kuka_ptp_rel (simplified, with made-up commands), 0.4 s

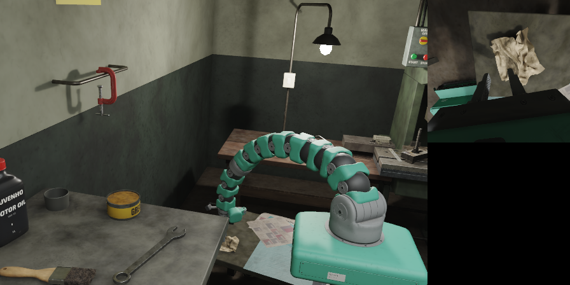R joints -40 29 -10 14 1 13 145, 406 496 498, 0 -1 -100, 100 6 0, 38. Torso joints 234. Camera -1177 220 1526, 92 20 -33, 23 -97 5

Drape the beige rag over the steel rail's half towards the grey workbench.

PTP_REL {A1 -0.15, A2 1.93, A3 0.67, A4 -1.16, A5 -2.64, A6 -0.39, A7 -0.39}
